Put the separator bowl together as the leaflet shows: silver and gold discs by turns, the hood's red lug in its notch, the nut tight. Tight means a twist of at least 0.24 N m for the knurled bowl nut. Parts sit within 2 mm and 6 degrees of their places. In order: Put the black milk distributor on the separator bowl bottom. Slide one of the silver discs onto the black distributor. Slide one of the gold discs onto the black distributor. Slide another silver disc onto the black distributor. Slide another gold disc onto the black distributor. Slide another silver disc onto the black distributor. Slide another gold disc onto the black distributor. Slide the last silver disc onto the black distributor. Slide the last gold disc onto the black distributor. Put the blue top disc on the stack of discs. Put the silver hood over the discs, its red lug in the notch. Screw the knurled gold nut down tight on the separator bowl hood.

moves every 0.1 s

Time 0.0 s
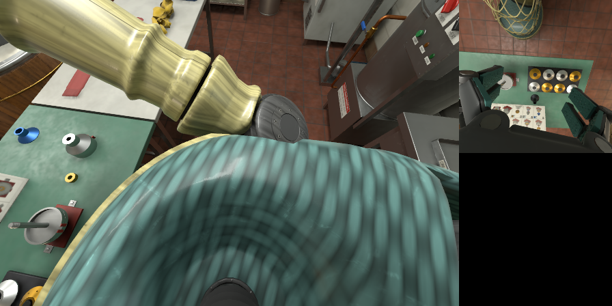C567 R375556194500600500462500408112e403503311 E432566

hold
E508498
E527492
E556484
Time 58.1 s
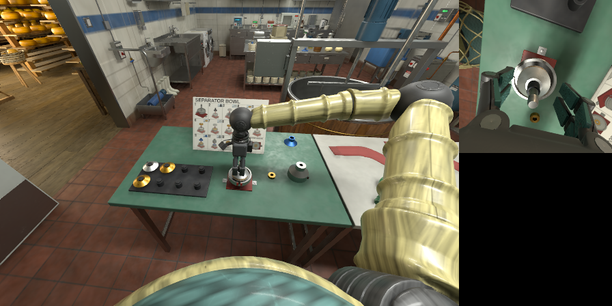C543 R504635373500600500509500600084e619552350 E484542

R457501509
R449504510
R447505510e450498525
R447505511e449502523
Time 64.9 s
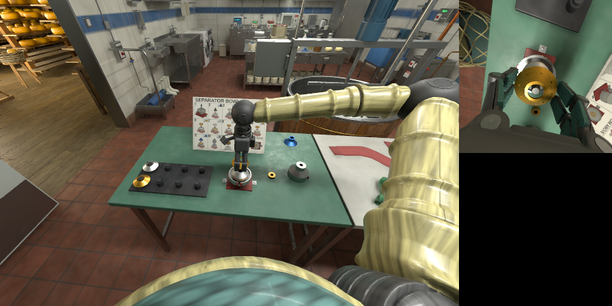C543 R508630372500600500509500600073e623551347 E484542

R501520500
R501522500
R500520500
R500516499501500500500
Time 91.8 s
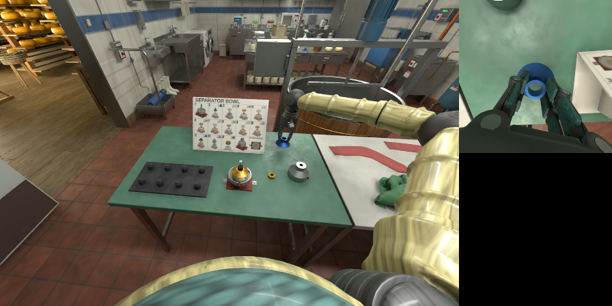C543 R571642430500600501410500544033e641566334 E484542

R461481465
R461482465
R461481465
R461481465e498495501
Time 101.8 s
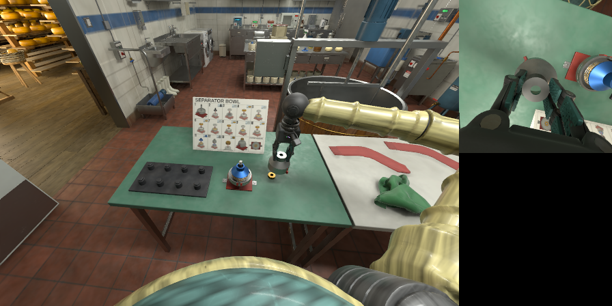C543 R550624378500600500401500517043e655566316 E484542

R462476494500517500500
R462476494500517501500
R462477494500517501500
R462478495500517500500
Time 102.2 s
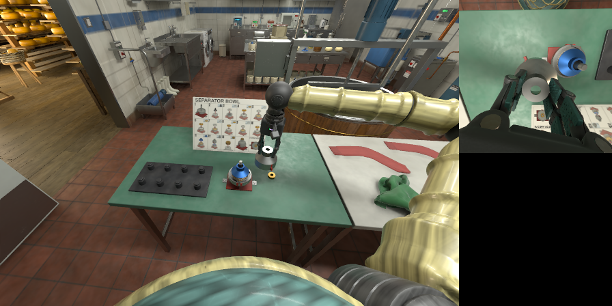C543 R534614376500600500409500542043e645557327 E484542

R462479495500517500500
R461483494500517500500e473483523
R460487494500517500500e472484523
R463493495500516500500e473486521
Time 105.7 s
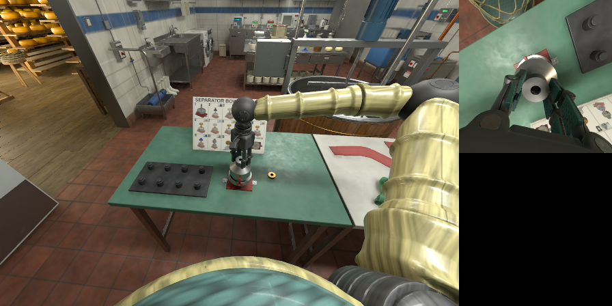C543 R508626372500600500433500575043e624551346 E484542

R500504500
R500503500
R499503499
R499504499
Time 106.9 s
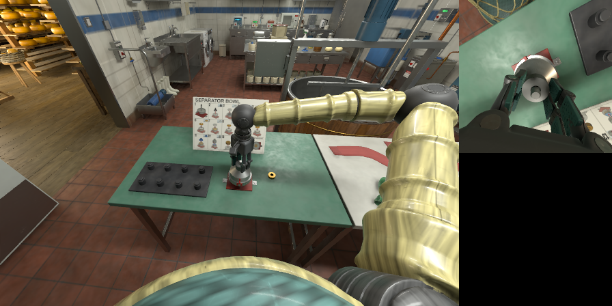C543 R508633372500600500433500574043e624554347 E484542

hold
R499499499
hold
hold
R500499500
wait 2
R499500500500500500519
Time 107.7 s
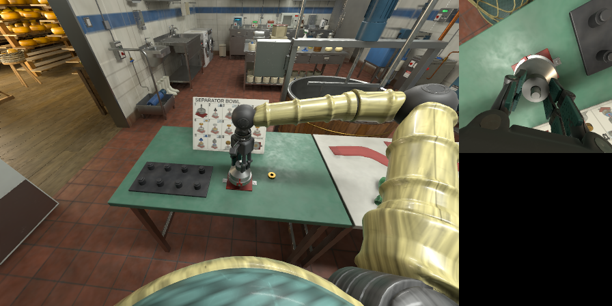C543 R508633372500600500433500575043e624554347 E484542

hold
hold
hold
hold
hold
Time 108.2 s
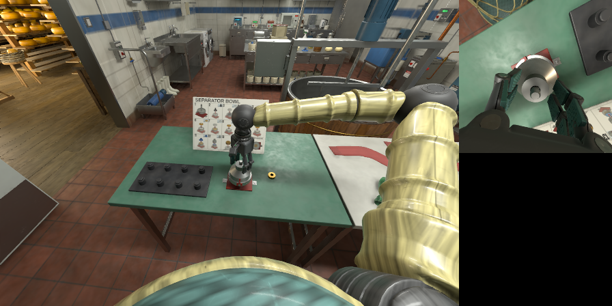C543 R508633373500600500433500574063e623554348 E484542

R500492499500498500500
R502483500500496500494
R513476503501492500500
R525477506501489499500
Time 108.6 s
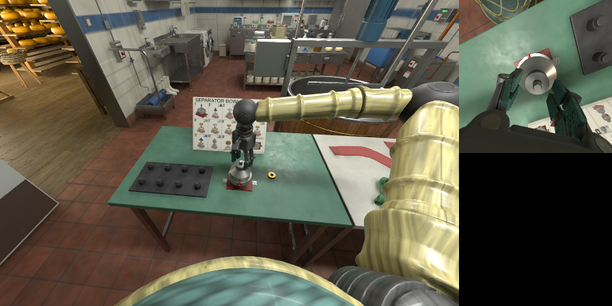C543 R509628373499600500430500571057e626552345 E484542

R536491508500488499500
R540509510499488500500
R539522510500487500500
R536528508500487500500e524521480
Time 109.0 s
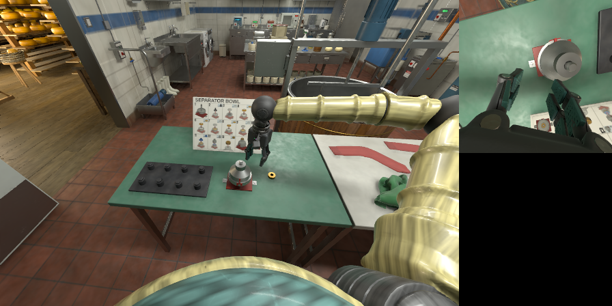C543 R527629377499600500416499555056e639557335 E484542

R536531507500486499500e523522480
R536533508500486499500e522522480
R534533508500486500500e519519481
R530531507501487500500
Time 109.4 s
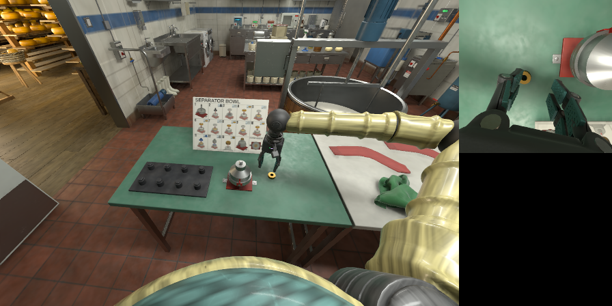C543 R543643380499600499406500535056e648567326 E484542

R520524504501490499500
R510517501500495499500
R503508501500498500500
R500502500
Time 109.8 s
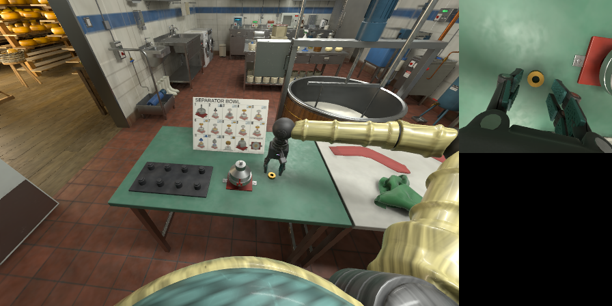C543 R549652382500600500403500526056e651570323 E484542

hold
hold
hold
R499507498
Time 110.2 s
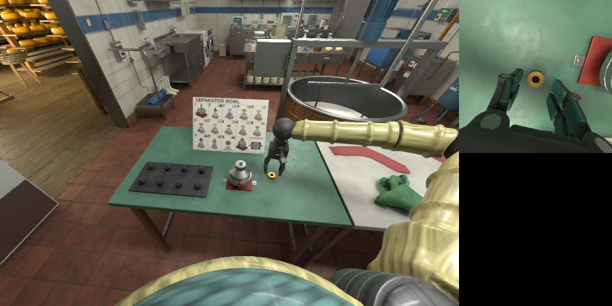C543 R549652382500600500403500526056e651570323 E484542

R498515495
R498518496
R499517498500500500471
R499510499
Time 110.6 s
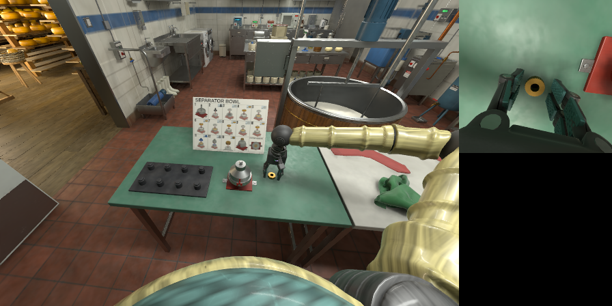C543 R549660380500600500403500526047e650571324 E484542

R499503499
hold
hold
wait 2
R498493499500498500490
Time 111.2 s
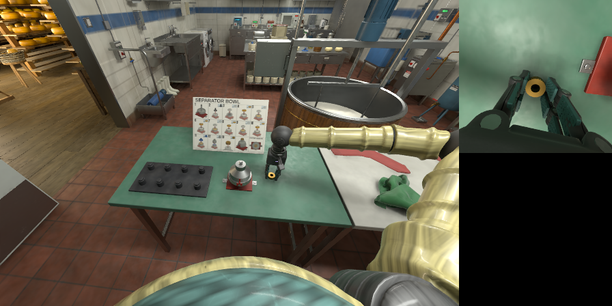C543 R548660380500600500403500526033e650571324 E484542

R495485499500496500500
R487476497500492500500
R477470495500487500500
R470465494500484499500
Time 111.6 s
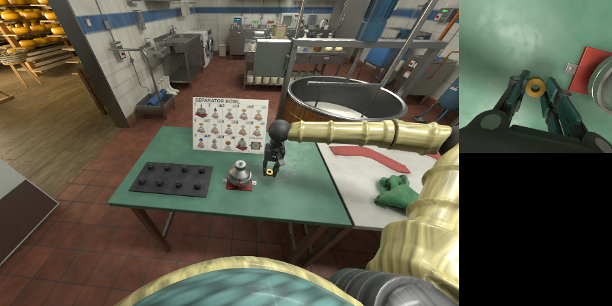C543 R543650379500600500401500513033e648568326 E484542

R466461494500483500500e481485519
R465461493500482500500
R465462492500482500500
R466464493500484500500
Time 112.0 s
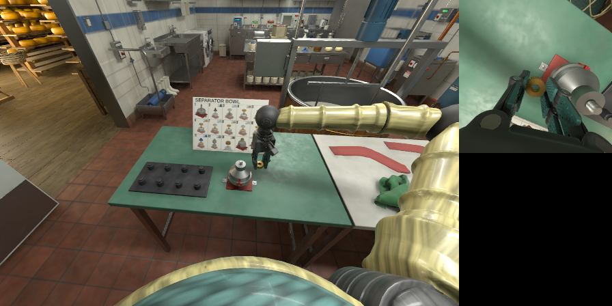C543 R528633376500600500401500486033e639560335 E484542

R466466494500486500500
R463472492499486500500
R461481492499485500500e471487522
R470492494500488501500
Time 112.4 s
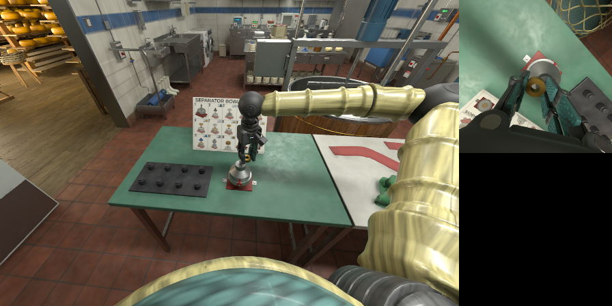C543 R512621373501600500407501464033e627552344 E484542

R483501496500492501500
R494503498
hold
hold
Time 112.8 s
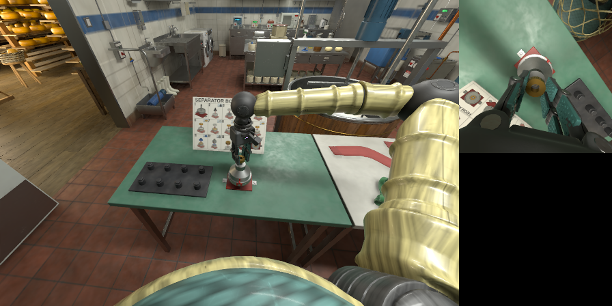C543 R507622372500600500409500458033e624551346 E484542

R499499499
hold
hold
hold
R500501500
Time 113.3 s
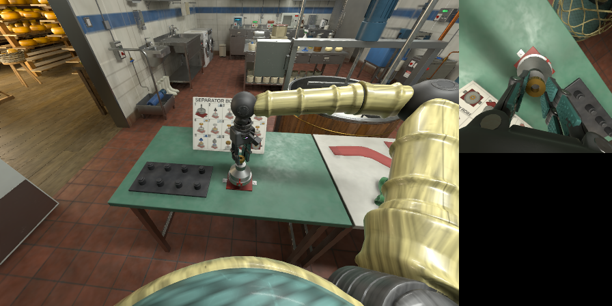C543 R507622372500600500409500458033e624551346 E484542

R500502500
R500503500
R500504500
R500504500
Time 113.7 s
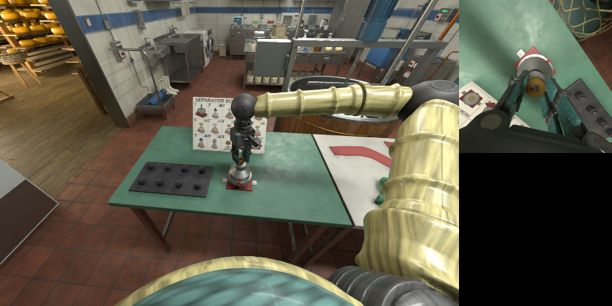C543 R508623372500600500409500458033e624552347 E484542

R499504499
R499506499
R499507499
R499499500
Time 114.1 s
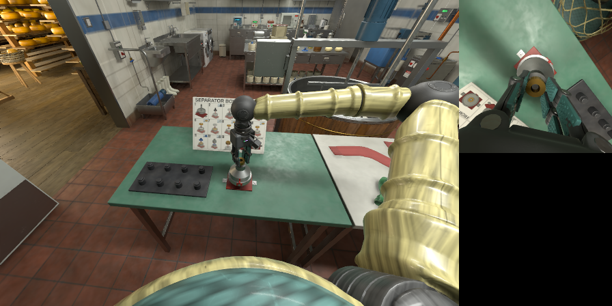C543 R508625372500600500409500458033e624552347 E484542

hold
hold
hold
hold
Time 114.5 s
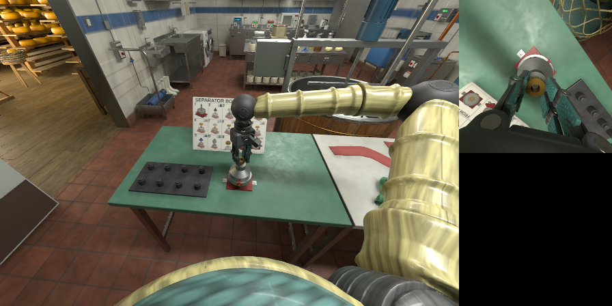C543 R508624372500600500409500458033e624552347 E484542

hold
R498500499
R498502499
R498504499
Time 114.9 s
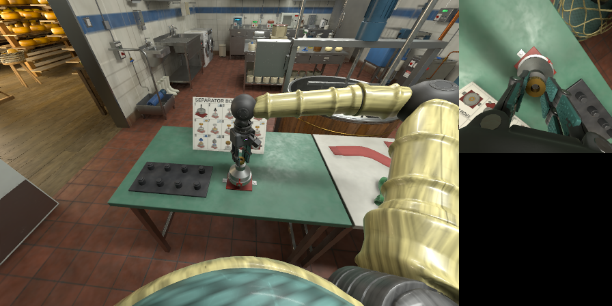C543 R508624372500600500409500458033e624552347 E484542

R498505499
R498504499
R498502499
hold
hold
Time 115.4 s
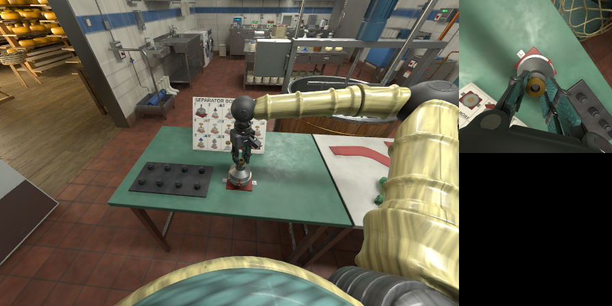C543 R508625372500600500409500458033e624552347 E484542

R498502499500513501500
R498502499500528500500
R498502499500540500500
R498502499500547501500e500497499
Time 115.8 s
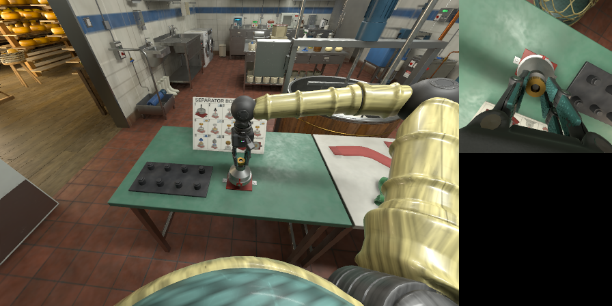C543 R508625372500600500400500503033e623551347 E484542

R498502499500550500500
R498502499500551500500e500498500
R498502499500551500500
R498502499500551500500
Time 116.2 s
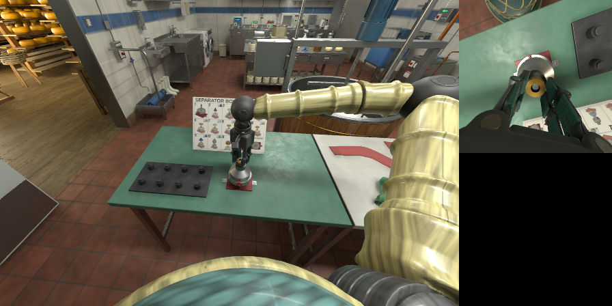C543 R508625372500600500430500572033e623549346 E484542

R498502498500551500500e498496500
R498502498500551500500
R498502498500551500500
R498502498500551500500e498496500
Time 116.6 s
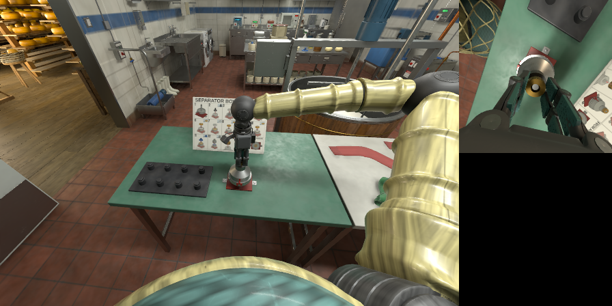C543 R508625372500600500501500600033e622546346 E484542

R498502498500551500500
R498502498500551500500
R498502498500551500500e497496500
R498502498500551500500
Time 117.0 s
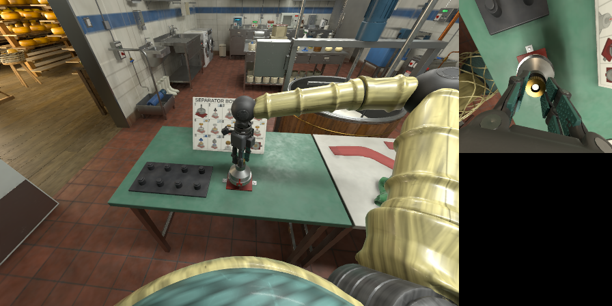C543 R508625372500600500570500571033e622544345 E484542

R498501498500551499500
R498501498500551499500e497494500
R498501498500551500500
R497501498500551500500
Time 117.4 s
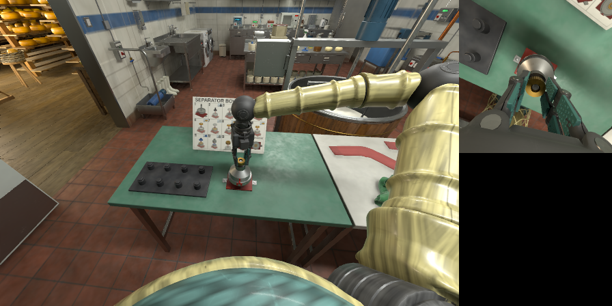C543 R508625372500600500599500511033e621541345 E484542

R497501498500551500500e496492500
R497501498500551500500
R497501498500551500500e497494500
R497501498500551500500
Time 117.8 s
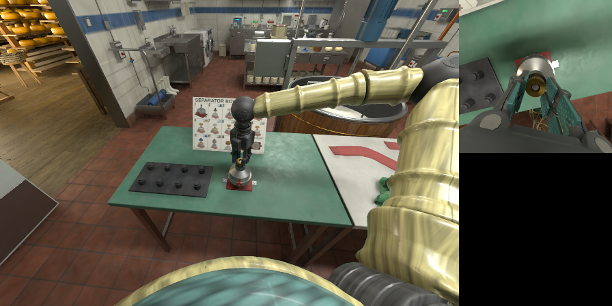C543 R508625372500600500573500431033e620538344 E484542

R497501498500551500500
R497502498500550500510e496494500
R497502498500542500500
R499501500500529500500
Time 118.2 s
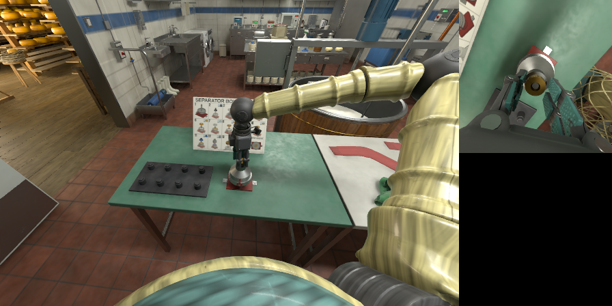C543 R507626372500600500514500401043e619535344 E484542

R500499500500507500500
R500500500500485500500
R500500500500467500500
R500500500499455500500e504511502
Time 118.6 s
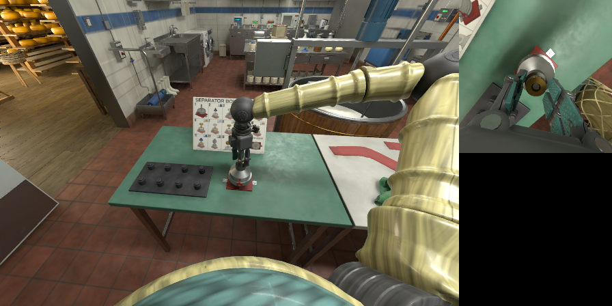C543 R507626372500600500543500410043e619535344 E484542

R500500499499451500500
R500500500500451500500
R499500500500451501500
R499500499500451500500e502509502
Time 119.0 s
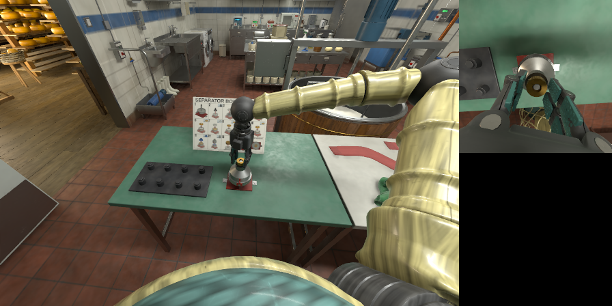C543 R507626372500600500593500463043e620539345 E484542

R500500499500451500500
R500500500500450500500
R500500500500451500500
R499499500500451500500e504509501
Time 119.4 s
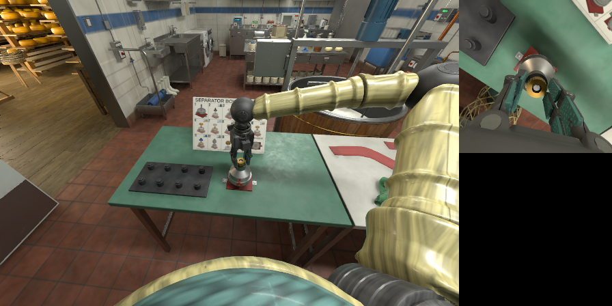C543 R507626372500600500593500538043e621542345 E484542

R499499500500451500500
R500500500499451500500
R500500500499451500500
R499500499500450500500e503507501
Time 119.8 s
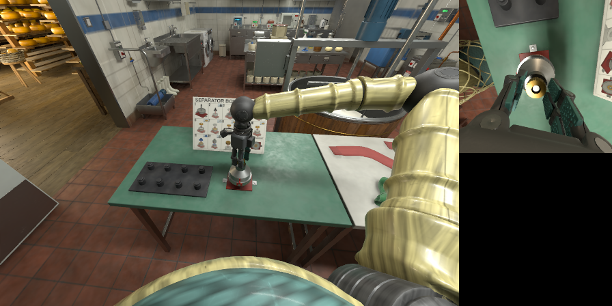C543 R507626372500600500541500591043e622544346 E484542

R499500499500450500500
R500500500500451500500
R500500500500451500500
R499500499500451500500e502508501
